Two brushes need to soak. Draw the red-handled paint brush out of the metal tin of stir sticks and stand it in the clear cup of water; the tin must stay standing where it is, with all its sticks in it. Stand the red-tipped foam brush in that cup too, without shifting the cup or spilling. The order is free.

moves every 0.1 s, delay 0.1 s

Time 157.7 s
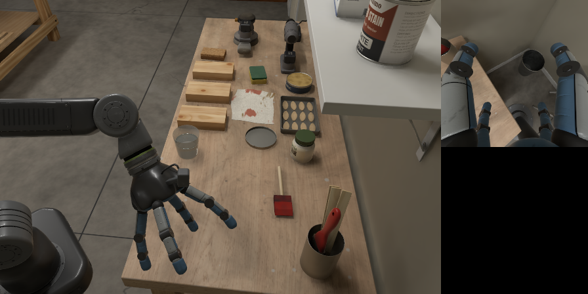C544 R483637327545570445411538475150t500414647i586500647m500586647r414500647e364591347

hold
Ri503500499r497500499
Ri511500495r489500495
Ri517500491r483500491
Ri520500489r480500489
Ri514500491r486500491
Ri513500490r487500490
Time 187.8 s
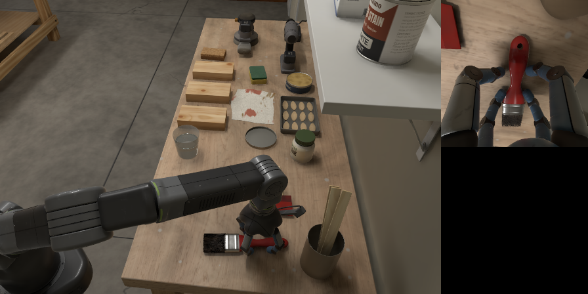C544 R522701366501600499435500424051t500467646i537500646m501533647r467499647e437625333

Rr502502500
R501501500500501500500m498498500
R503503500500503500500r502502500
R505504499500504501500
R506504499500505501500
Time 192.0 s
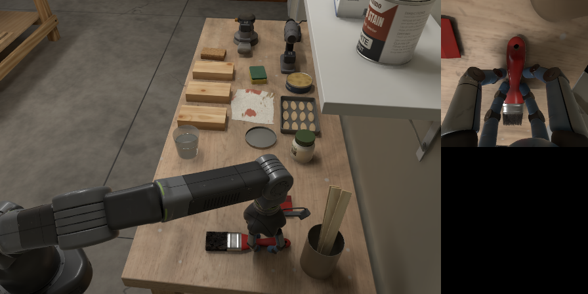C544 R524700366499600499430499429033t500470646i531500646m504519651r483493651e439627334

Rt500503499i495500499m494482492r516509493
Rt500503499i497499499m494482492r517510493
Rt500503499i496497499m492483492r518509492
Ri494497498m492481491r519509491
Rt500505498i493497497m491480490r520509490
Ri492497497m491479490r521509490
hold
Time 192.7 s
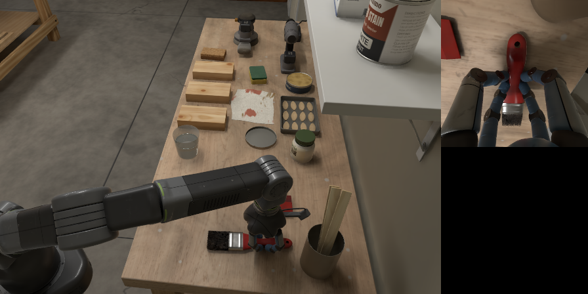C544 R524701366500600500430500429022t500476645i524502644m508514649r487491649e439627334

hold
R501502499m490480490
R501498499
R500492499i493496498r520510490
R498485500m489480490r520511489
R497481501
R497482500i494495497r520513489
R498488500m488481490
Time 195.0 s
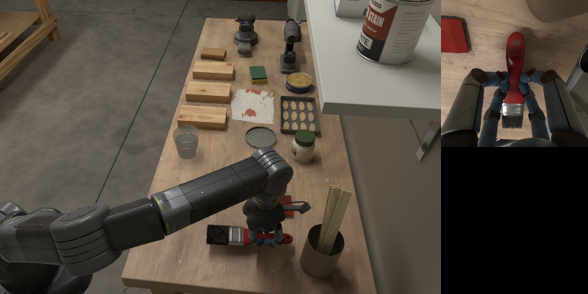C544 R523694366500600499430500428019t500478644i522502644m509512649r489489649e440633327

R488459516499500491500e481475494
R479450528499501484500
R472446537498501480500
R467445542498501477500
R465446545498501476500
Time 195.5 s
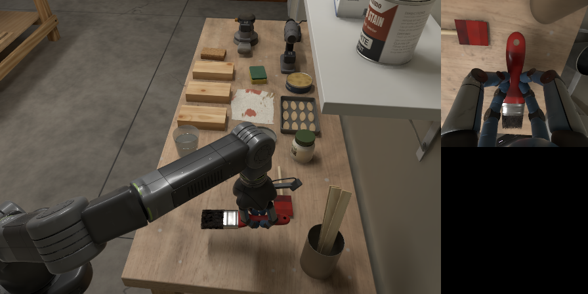C544 R520682371510599499430506429019t500478644i522502644m509512649r489489649e433623325

R463448546498501475500
R462450549498501475500
R461454551498501475500
R460458553498501474500e448464525
R458464555498501474500
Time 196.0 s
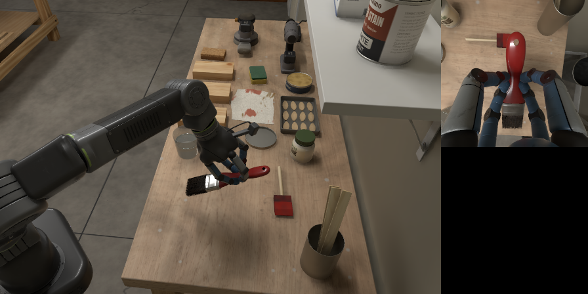C544 R507661388542590495435527429018t500478644i522502644m509512649r489489649e412604329

R457469558498500474500
R455475560497500475500
R455480562497500475500
R454486563497501476500
R454490563498501476500
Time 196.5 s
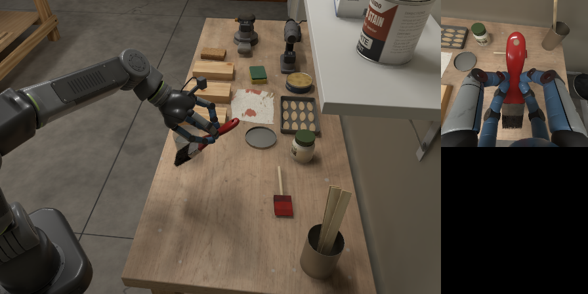C544 R490646412573568492448547429018t500478644i522502644m509512649r489489649e394593341

R453493564498501476500
R453495564498501475500
R458497562498501474500e431509579
R465499558498501474500
R479504548498500475500
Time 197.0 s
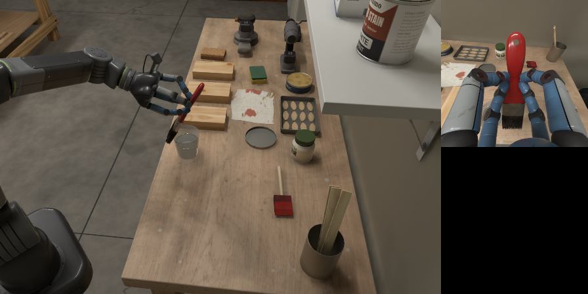C544 R474642435590543489463558428018t500478644i522502644m509512649r489489649e373591367

R492508538498500476500
R504510524498500479500
R511510513498500484500
R511507505
hold
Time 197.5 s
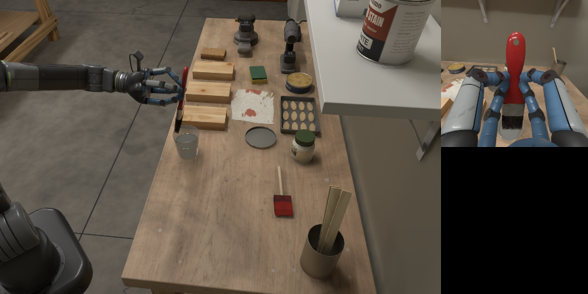C544 R469643451599509488484566426018t500478644i522502644m509512649r489489649e355602392

R503501500500500498500
hold
hold
hold
R503508499501500502500
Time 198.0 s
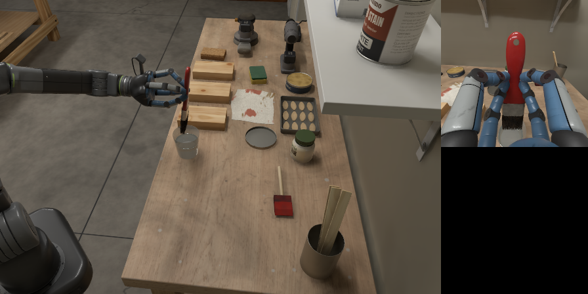C544 R471644452599505488487566426018t500478644i522502644m509512649r489489649e354604396

R506518499501499504500
R509530499502499507500
R511538499503499509500
R512542498503499512500
R512544498503499513500e514502508
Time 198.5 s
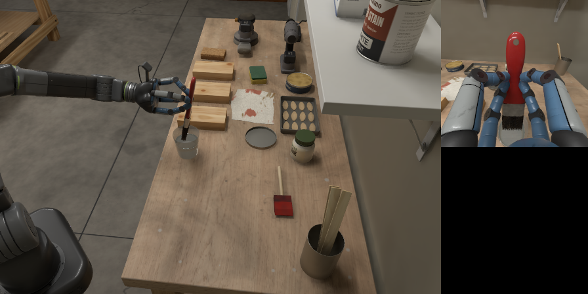C544 R474653451599512488483567427018t500478644i522502644m509512649r489489649e355605398

R510540498502499513500
R509535498502500512500
R507527499501500510500
R505521499501500507500
R503513500
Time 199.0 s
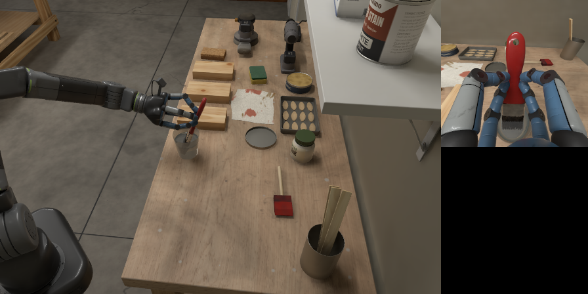C544 R477668450595528489473565429018t500478644i522502644m509512649r489489649e360606401

hold
R501502500500500501500
hold
hold
hold
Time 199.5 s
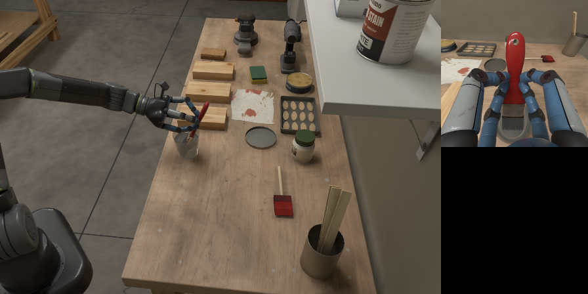C544 R478670451595530490472564429018t500478644i522502644m510512648r489489649e361607402

Rt500501499i496498498m495485491r516506491
Rt500495501i503498500m496500496r501506496
Rt500488502i511498502m495517498r483506498
Rt500487503i514498503m495524499r476507499
Rt500488502i514498503m495525500r474506499
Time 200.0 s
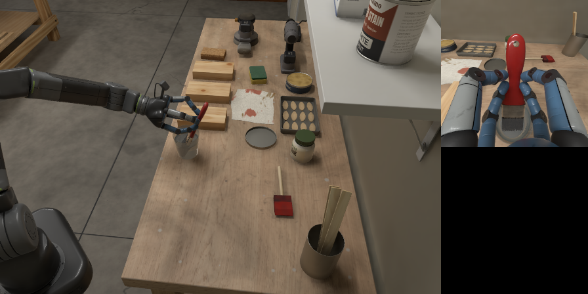C544 R478670451595530490472564429031t500471645i527501645m508518646r482491646e361607402

Rt500495501i507499501m493517500r482508500
Rm494506500r493506500
Rm496500500r500504500
R497499500
R492497501r502500500
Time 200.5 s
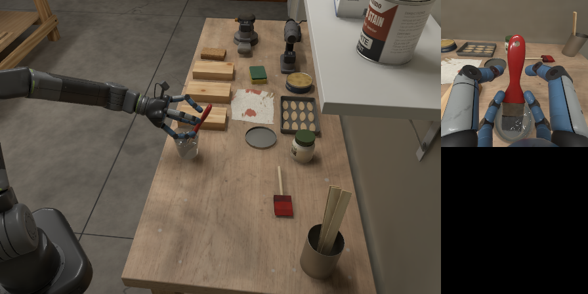C544 R478670451595530490471564429058t500463647i536500647m500537646r463500646e361607402

R485494501
R478491502
R476490502
R478491502
R485493502
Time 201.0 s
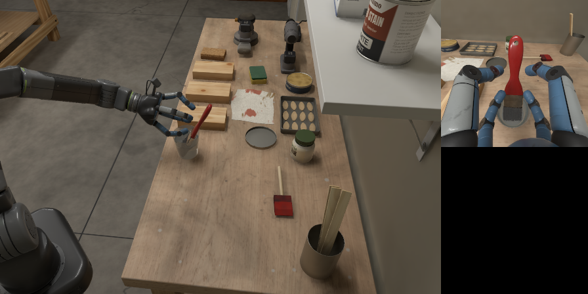C544 R471668451595531490472564429057t500463647i536500647m500536646r464500646e359605398

hold
hold
hold
hold
R497495497496498502500t500504500i497500500m500498501r502500501
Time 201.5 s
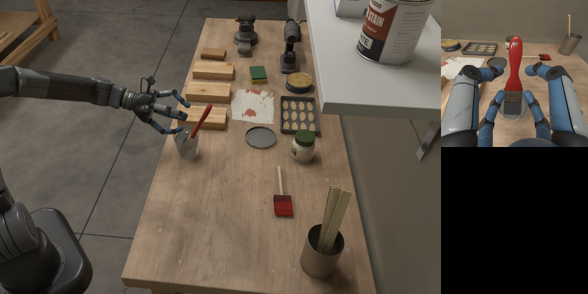C544 R468666451595530490471564429057t500463647i536500647m500536646r464500646e358603396

R494489493492495504500t500506500i495500500m500492501r504500501
R493480485485491507500m500495500r505500500e519474456
R494476477480486510500t500506500i495500500m500494500r506500500e530468438
R502478468478483512500i495500500m500495500r506500500e540468426
R509484463478481514500t500502499i497500499m500496499r503500499
